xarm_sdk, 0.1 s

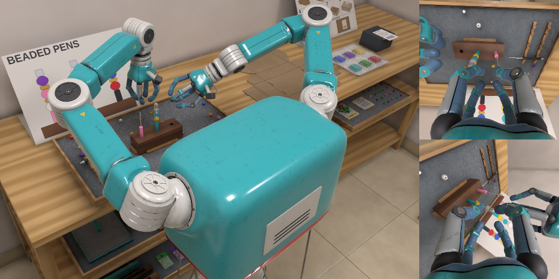R 418 -68 203, 38 72 -58, 81 5 59, 31, tips 0 -22 124, 22 0 124, 0 22 123, -22 0 123. L 473 14 212, 0 -1 -100, -69 73 -1, 24, tips 0 19 123, 19 0 124, 0 -19 124, -19 0 123. Base. Camera -418 564 930, 56 -52 -65, -65 -76 6
right.set_servo_cartesian([418.4, -67.5, 203.3, 134.8, -34.2, 123.3])
right.set_gripper_position(211)
right.move_thumb(0.0, -22.4, 123.7)
right.move_index(21.6, 0.0, 123.6)
right.move_middle(0.0, 22.2, 123.2)
right.move_ring(-22.4, 0.0, 123.5)
left.set_servo_cartesian([473.0, 14.0, 211.6, -179.7, -0.6, -136.7])
left.set_gripper_position(162)
left.move_thumb(0.0, 18.7, 123.5)
left.move_index(18.7, 0.0, 123.5)
left.move_middle(0.0, -18.7, 123.5)
left.move_ring(-18.7, 0.0, 123.1)
base.move(0.0, 0.0, 0.0)

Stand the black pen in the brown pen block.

right.set_servo_cartesian([416.5, -66.3, 218.5, 137.2, -32.6, 128.0])
right.move_index(21.7, 0.0, 123.5)
right.move_middle(0.0, 21.4, 123.2)
right.move_ring(-22.2, 0.0, 123.6)
left.set_servo_cartesian([476.0, 31.9, 211.1, -179.7, -0.6, -129.7])
left.set_gripper_position(160)
left.move_thumb(0.0, 18.8, 123.5)
left.move_index(19.0, 0.0, 123.6)
left.move_middle(0.0, -19.0, 123.6)
left.move_ring(-18.3, 0.0, 123.2)
base.move(-0.2, 0.0, 0.0)
